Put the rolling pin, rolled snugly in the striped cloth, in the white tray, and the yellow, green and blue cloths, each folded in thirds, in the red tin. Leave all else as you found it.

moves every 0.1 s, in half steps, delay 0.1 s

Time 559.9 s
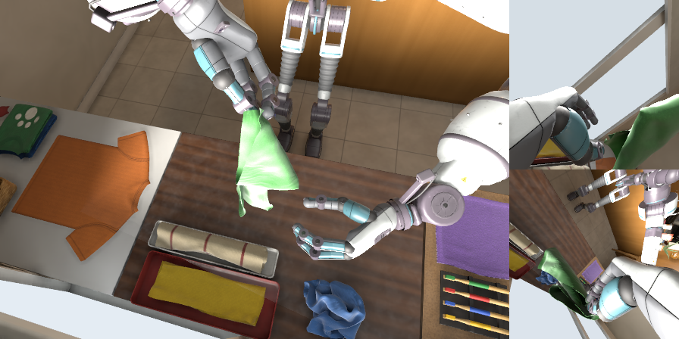C562 R500595325539550423548561563000t522550653i531565655m506559653e429613428 L520657305409513540540500592040t522472653i530412655m506412655e651622390

hold
hold
hold
hold
hold
hold
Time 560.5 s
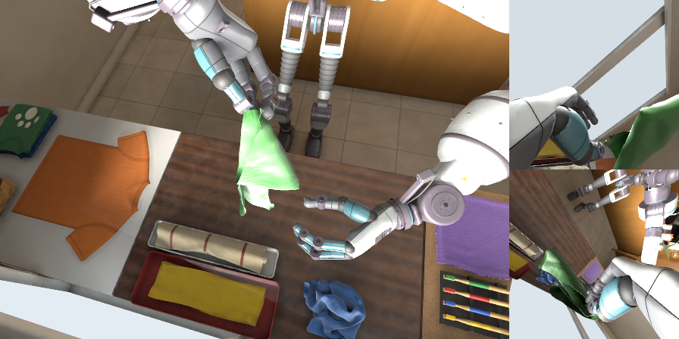C562 R500595325539550423548561563000t522550653i531565655m506559653e429613428 L520657305409513540540500592040t522472653i530412655m506412655e651623390

hold
hold
L491502501500504500500t500498500i500501500m500502500
L480502502500506500500t500495500i500505500m500506500
L470502504501510502500
L465502504501512502500t500499500i500501500m500501500
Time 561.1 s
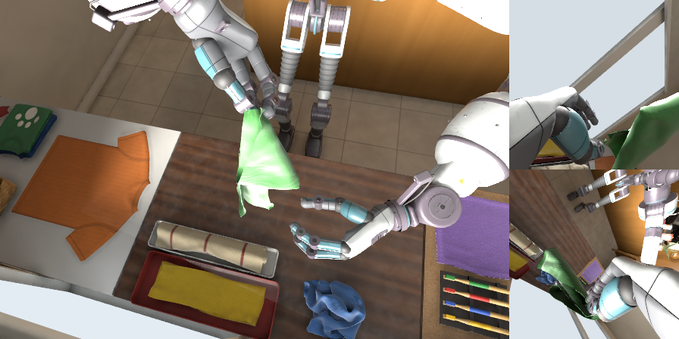C562 R500594326539550423548561563000t522550653i531565655m506559653e429613428 L517657305410513542542500591034t522469653i530415655m506415655e649623389

L464502505501512502500t500493499i500504499m500502499
L464502505501510502500t499500500i500502500m500501500
L465502507502508503500t500498500i500502500m500502500
L467502507501506502500t501492498i500506499m500504499
L468504509501504502500t500501500i500499500m500500499e476496491
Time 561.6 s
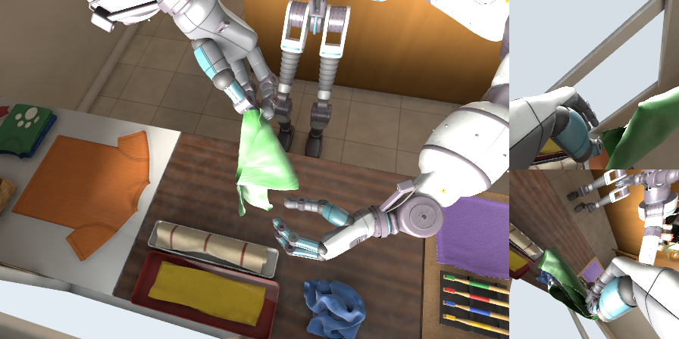C562 R500595325539550423548561563000t522550653i531565655m506559653e429613428 L509657307414511550551500586027t522466653i530418654m506418655e641624385

L470504513500504500500i500498500m500499500e480494493
L470504515t499505501i500497501
L472502519500502500500
L473502518
L476504518500502500500
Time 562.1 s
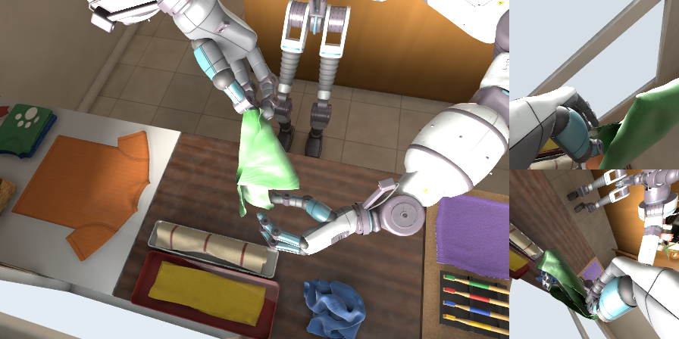C562 R500595325539550423548561563000t522550653i531565655m506559653e429613428 L501658311416511553553500585028t521466653i530418655m506418654e636624383

L479504516
L485502511
L491500505
L497500502
R500500500
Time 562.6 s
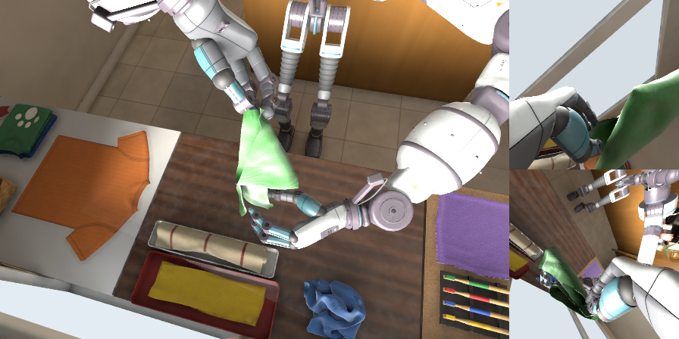C562 R500594325539550423548561563000t522550653i531565655m506559653e429613428 L497658314416511553553500584028t521466653i530418655m506418654e635624383

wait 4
Lt500497500i500503500m500502500
Lt500495500i500506500m500505500
Li500506500
Lt500496500i500506500m500505500
Lt500497500i500506500m500505500
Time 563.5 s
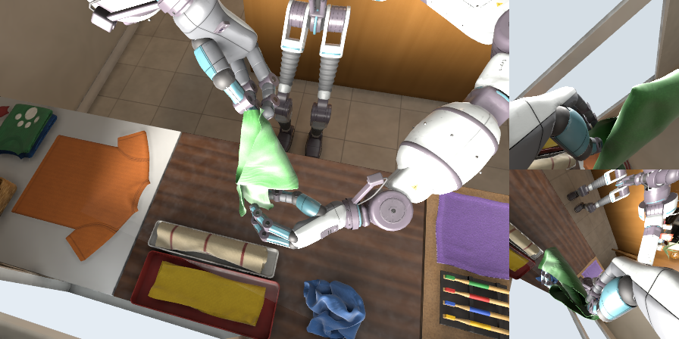C562 R500595325539550423548561563000t522550653i531565655m506559653e429613428 L497658314416511553553500584018t522462653i530424655m506422654e635624383

Lt500497500i500506500m500505500
Lt500497500i500506499m500505500
Lt500496500i500506499m500505500
Lt500496500i500506500m500505500
Lt500496500m500505500
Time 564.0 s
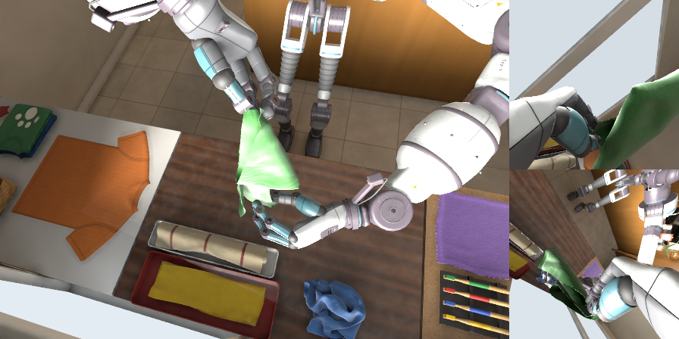C562 R500595325539550423548561563000t522550653i531565655m506559653e429613428 L497658314416511553553500584005t522457653i530433654m506430654e635624383

Lt500496500m500505500
Lt499496500i500504499m500505500
Lt499495500i500504499m500505500
Lt500495500m500504500
Lt500494500
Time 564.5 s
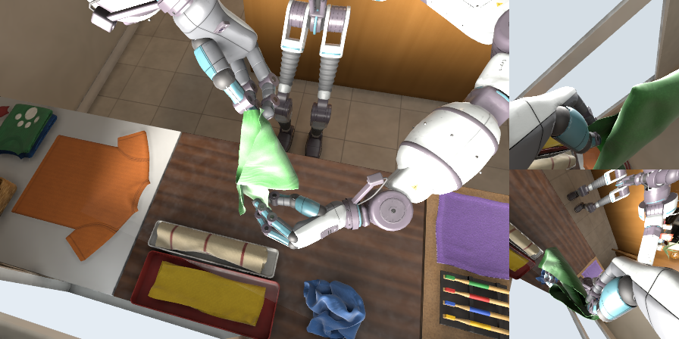C562 R500595325539550423548561563000t522550653i531565655m506559653e429613428 L497658314416511553553500584000t521453654i530435655m506438655e635624383

Lt501494498i500505498m500502499
Lt502482494i499513495m501506497
Lt503472489i499521492m501509495
Lt504468486i498523490m501510495
hold
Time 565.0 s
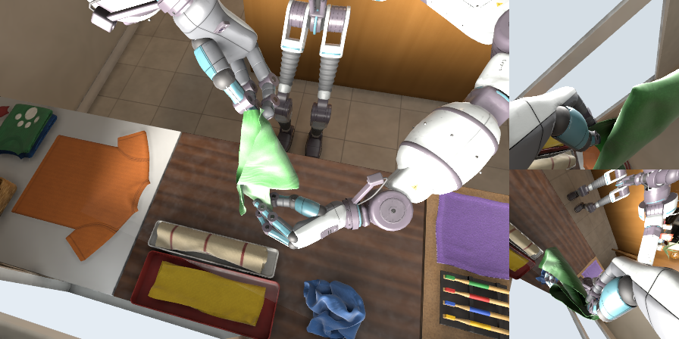C562 R500595325539550423548561563000t522550653i531565655m506559653e429613428 L497658314416511553553500584000t520452654i526436655m506440654e635624383

hold
hold
hold
hold
hold
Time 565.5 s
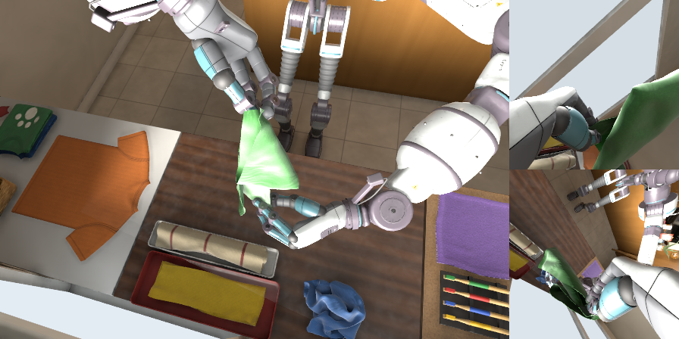C562 R500595325539550423548561563000t522550653i531565655m506559653e429613428 L497658314416511553553500584000t523451654i532436655m506443653e635624383

hold
hold
hold
hold
hold
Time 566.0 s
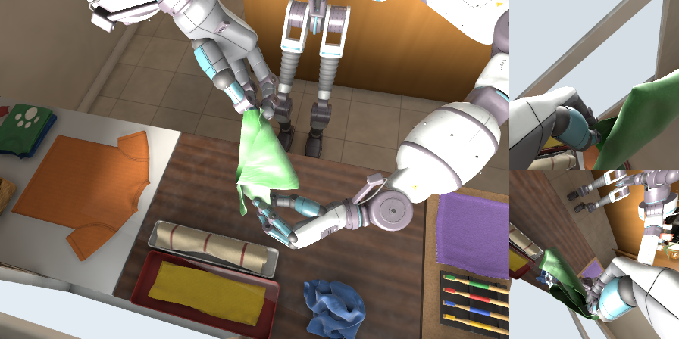C562 R500595325539550423548561563000t522550653i531565655m506559653e429613428 L497658314416511553553500584000t523451654i532436655m506443653e635624383

hold
R498500501502504496500 L513498499496494500500
R498502501505510493500 L526494497492488498500
R498502501507516489500 L541492495487482498500
R501502502508518486500 L545488495485480497500
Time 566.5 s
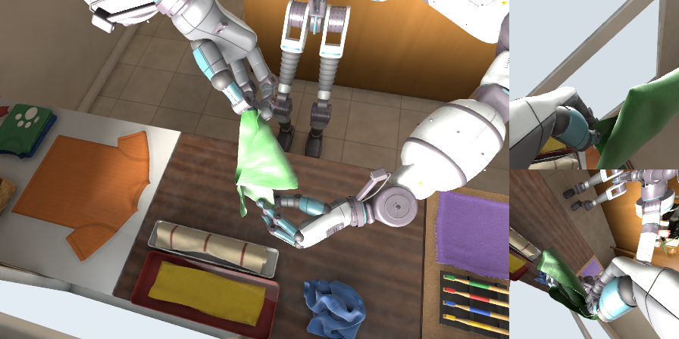C562 R499595325537551422553558562000t522550653i531565655m506559653e428614429 L500658313413513548549502587000t523451654i532436655m506443653e639624384

R498504501509520483500 L552490493484478496500
R497506502509522483500 L552486493481478495500
R495504503509522483500e479512512 L552486493483478494500
R497504502511522482500 L552486493483478494500
R497504502512524481500 L553480495482478492500
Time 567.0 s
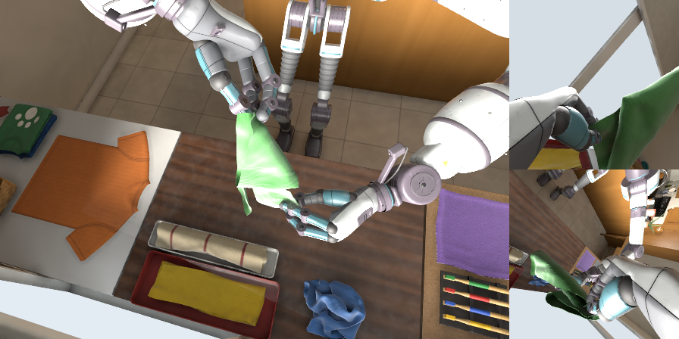C562 R499596326529552420571545555000t522550653i531565655m506559654e424618430 L513655310407523528532514594000t523451654i532436655m506443653e655627391

R494506501512526481500 L555480499482478489500
R494508501511528480500 L555476499482478489500
R493508504513528479500 L556474500481478488500
R493510504512528477500e473516518 L553472500482478485500
R495510503510528478500e473514520 L549468502481480483500
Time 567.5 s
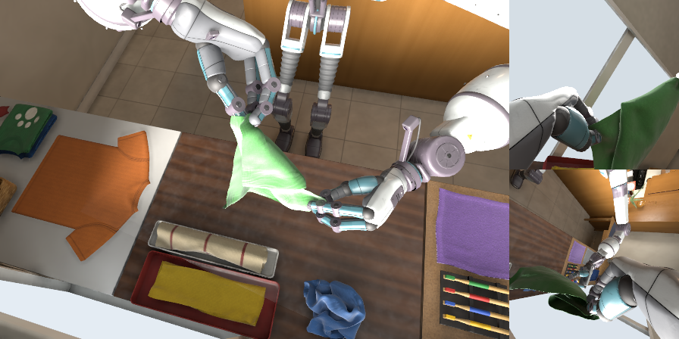C562 R497598326519557420590523538000t522550653i531565655m506559654e418622434 L528650308407536503514529595000t523451654i532436655m506444653e671630402

R497516502508528477500e469520522 L546466504480480481500
R497520502506528478500 L546464504481480479500
R497524502506528478500 L544466505483478478500
R498518504506528478500 L541456504482480476500
R499524503506528478500 L537462504483480475500
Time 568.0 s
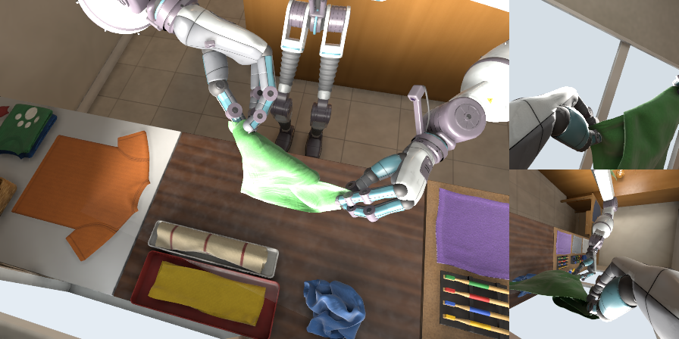C562 R495603327510560420599503515000t522550653i531565655m506559654e411627440 L540642308416551480504543590000t522451654i532436655m506444653e679625410

R501524502506528478500 L531456505483482475500
R501524502505528476500 L526456506485484474500
R501524502505530476500 L522454506487484473500
R501526502508530477500 L520450507487484470500
R501524502508530477500e480502521 L518450508487484470500e496464509
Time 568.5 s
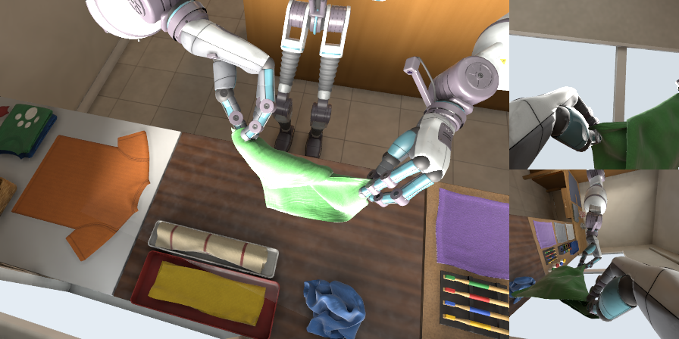C562 R496608327502562422599486491000t523550653i531565655m506559653e406631444 L547632309431562463502553585000t522450653i532436655m506444653e681616414

R501524502506528478500 L518448508487486470500e496478505
R502520503504526479500 L516458507489486474500e496488500
R503518501504522484500 L511460507491488477500e495488499
R502516499504516486500 L507472505493492483500e496496498
L505484501497496490500e496498498
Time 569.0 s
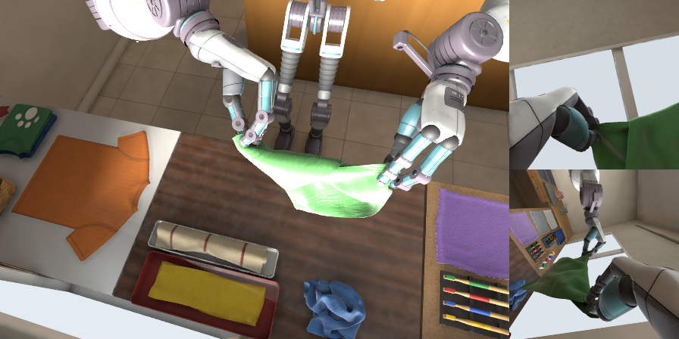C562 R496614328496566425590470469000t523550653i531565655m506559653e402632448 L552621310452572449505560580000t522450653i532436655m506444653e680610416

R500504500501504497500
hold
hold
hold
hold
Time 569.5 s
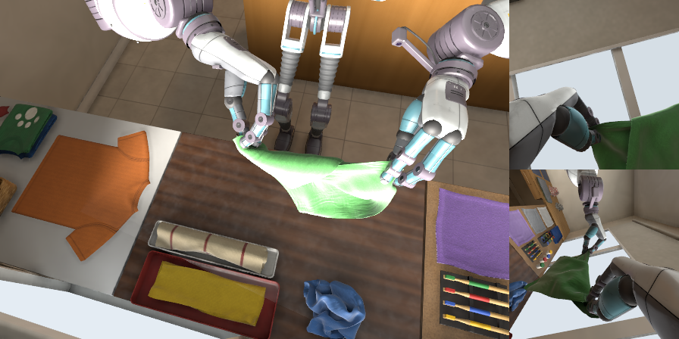C562 R496614328496567426589468466000t523550653i531565655m506559653e402633448 L552620310454572448506560579000t522450653i532436655m506444653e680610416

hold
R497502499
hold
hold
hold
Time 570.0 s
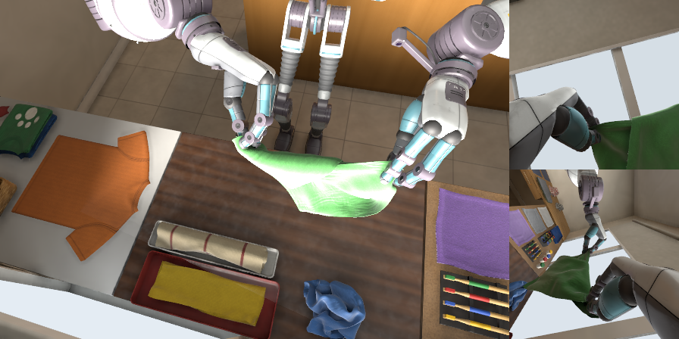C562 R495615328496567426589468466000t523550653i531565655m506559653e402633448 L552620310454572448506560579000t522450653i532436655m506444653e680610416

hold
hold
R498500501t502525489i498481492m501494497 L500498500
Rt500511495i498494496m500505499 Le500510496
R498498501501502497500t499490500i498514501m500517501 L500498500499498498500
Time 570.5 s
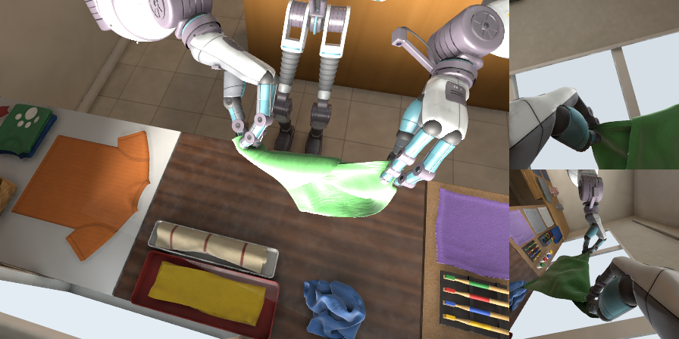C562 R495614328496567426589468466000t523550653i533566655m506560653e402633449 L552620310454572448506560579000t522450653i532436655m506444653e680610415

Rt498480500i498515499m500524502 L500498500e499512494
R499500503501502497500t499476501i499520500m500519501 Le500510496
R498500504499502498500t499486500i500512499m500513500 L500498500
R497498502499504498500t500495500i500506500 L500496500499500498500
R497498502501504497500m500503500 L499496503
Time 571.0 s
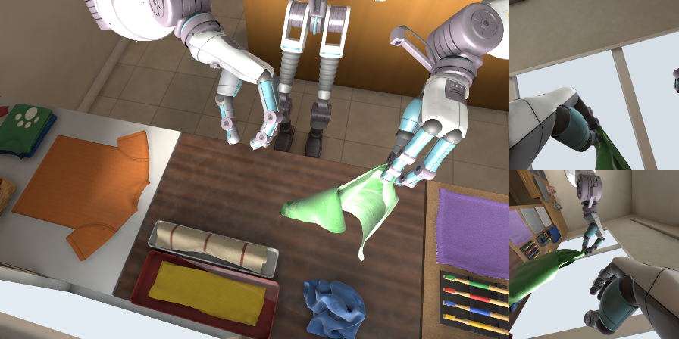C562 R495614328496567426587466465037t521529653i530587654m506586654e401633449 L552619310455573448506561579000t522450653i532436655m506444653e680612414

R498498504500504496500 L499494503500498496500
R494498506499504494500t500501500 L498494501
R488498507499504491500 L498490501500498496500
R483498510500506488500 L498488501499498494500
R480498514500508484500 L498484504499498491500
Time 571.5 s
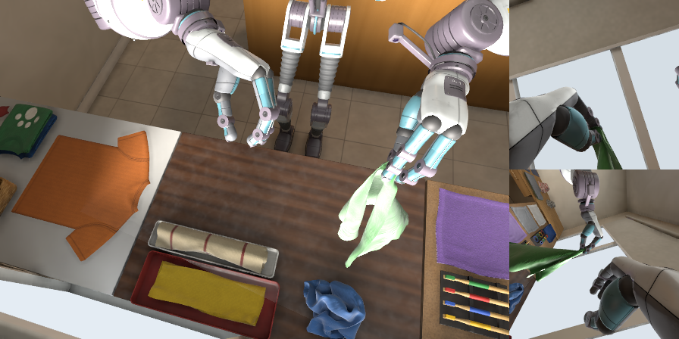C562 R493614330497567426584462462037t522530653i530587655m506587654e400634451 L552618310458574447507561579000t522450653i532436655m506444653e679611414

R478498517499510482500 L496484505499498491500e490490494
R479498516500510479500 L496484505499496491500e491498492
R485500513501510481500 L498486504499496491500e490500490
R491504512500510479500 L497486502498496489500e491496492
R494504513498510480500 L497482502499498491500e488484495
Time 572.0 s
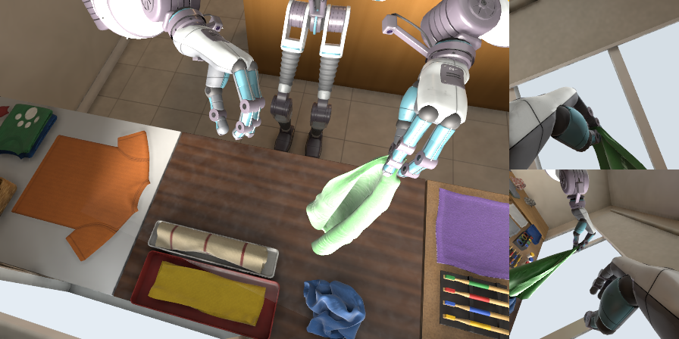C562 R489613334502567426572448454036t522530653i530587655m506587654e395639457 L552613311466576445510561579000t522450653i532436655m506444653e676609412

R493514516499510478500 L494484506501498490500e487486494
R494516517500510477500 L494478506500496488500e485490490
R495518519499510475500 L491482505500496488500e483494487
R494520517499510475500 L491482505500496488500t503470487e481490488
R494526517500510472500 L493480504502496487500
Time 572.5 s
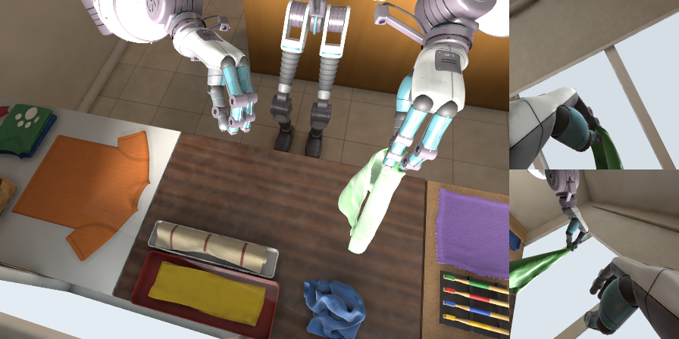C562 R487617338509566425555434449036t522530653i530587655m506587654e392648462 L551609313475579444513560579000t522450653i532436655m506444653e673606410

R497528518500510472500 L491478505502498487500
R497530518500512472500 L491478505503498489500
R497530518500512472500 L492482507501496490500e482490489
R498532517501512469500 L491482505501496490500e479496484
R498532517501512469500 L491484505501498490500e480496486
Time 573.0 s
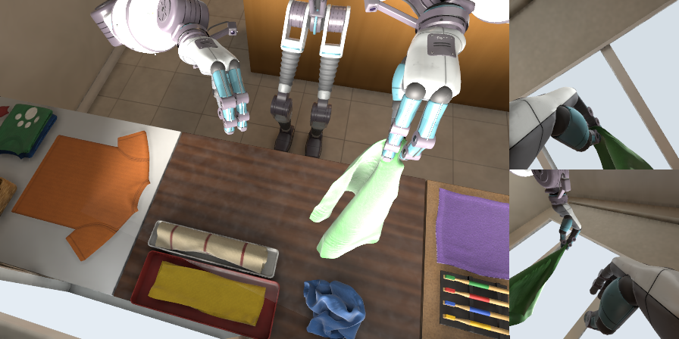C562 R487623342517563424535424445036t522530653i530587655m506587654e391660465 L549605314483582445517557580000t522450653i532436655m506444653e669602409

R500532516502512471500 L492484502501498490500e481488490
R502532515502512471500 L493486504502498492500
R502530515502510471500 L494486506502498492500
R504530514502510471500 L496490505
R503528512504512470500 L495494503501498495500
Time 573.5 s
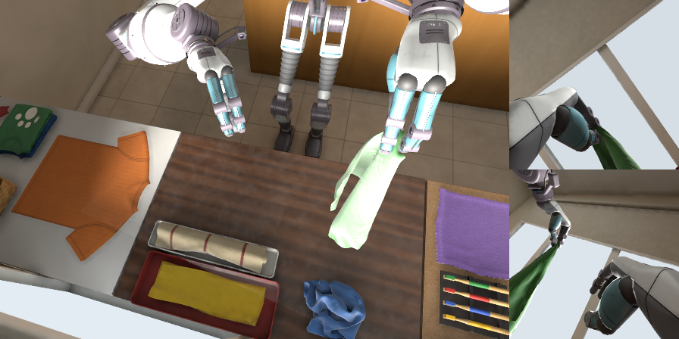C562 R487631346526558423508419441036t522530653i530587655m506587654e394677468 L548601315490584446520555581000t522450653i532436655m506444653e665600406

R506530510504512470500 L494494501501498495500
R508530509505510469500 L494494501
R508532509506510466500e531562501 L497494502501500497500e493504492
R510532510507510464500 L498494504502500496500e491510489
R512534509507512464500 L497494502501500495500e490510487
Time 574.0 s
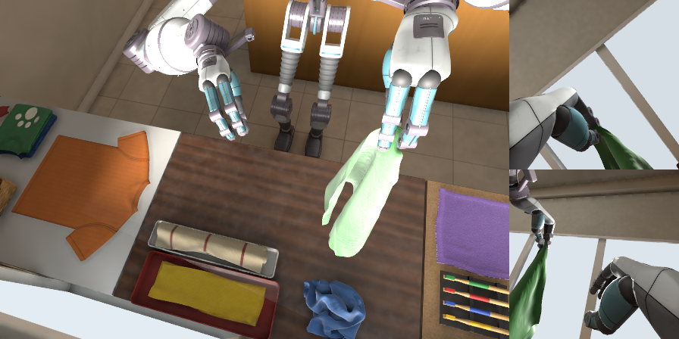C562 R489637349535553423480424438036t522530653i530587655m506587654e400693469 L546600316493584447521553582000t522450653i532436655m506444653e662598405

R514538508509512463500 L497496502
R516536507509510463500 L497494502501498497500
R516538507508510461500 L497498502501498497500
R516536507508510461500 L495494503501498497500
R516536507509510463500 L497496502501500497500
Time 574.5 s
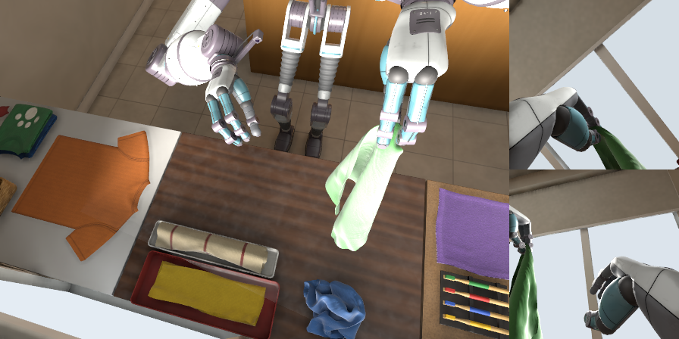C562 R493647352546543423449442437036t522530653i530587655m506587654e415715470 L546599316497585448522552583000t522450653i532436655m506444653e660599403

R517536506510510464500e557560499 L497496502501500497500
R517534506510508464500e558556501 L498496501501500497500
R517532506508508465500e559554503 L498496501501500497500
R516528504507508468500e560550504 L498494501501500497500
R515528505506508471500e557544506
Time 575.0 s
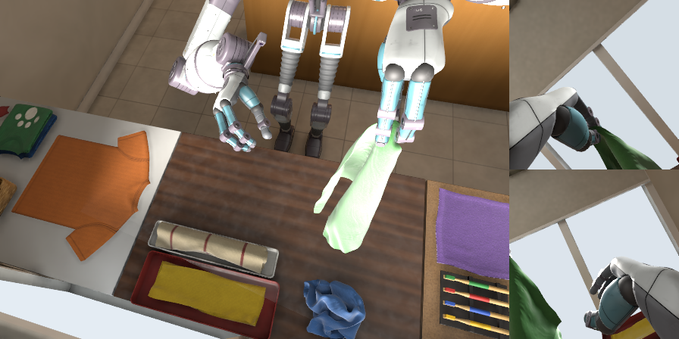C562 R497655353553534422430466438036t522530653i530587655m506587654e430729470 L545598317499586448523551583000t522450653i532436655m506444653e658597403

R514526504506506474500e552540507 L497498502502498499500
R512524505506506478500e545534506
R509518504503506482500e539526503 L497498502501500497500
R506514503503506485500
hold
